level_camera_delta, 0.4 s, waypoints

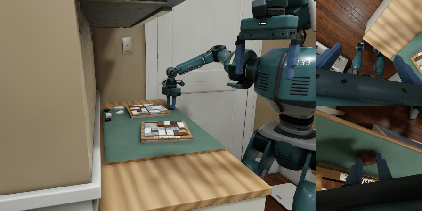R 78 366 1375, 0 100 0, 73 0 -69, 28. L 248 62 552, 0 100 0, -64 0 77, 110. Base. Camera 398, 0 25 97, 100 1 0

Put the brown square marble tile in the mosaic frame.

R500493500500500500493 B500500500
